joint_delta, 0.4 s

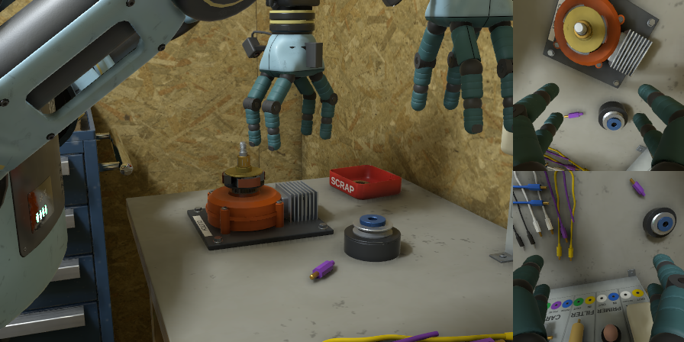R joints 132 -1 -128 43 -36 99 123, 545 -62 217, 0 0 -100, 0 100 0, 112, tips 19 -66 131, 19 66 131, -19 66 131, -19 -66 131. L joints 127 46 -102 107 -61 98 96, 413 168 150, -1 0 -100, 81 58 -1, 83, tips 18 49 131, 19 -50 131, -19 -49 131, -19 49 131. Torso joints 560. Base. Camera 279 -624 313, 10 96 -26, 99 -11 -2

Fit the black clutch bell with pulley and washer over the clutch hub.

R501501500501500500501500 L430313422300474392815499t500500500i500500500m500499500r500500500 B500500500
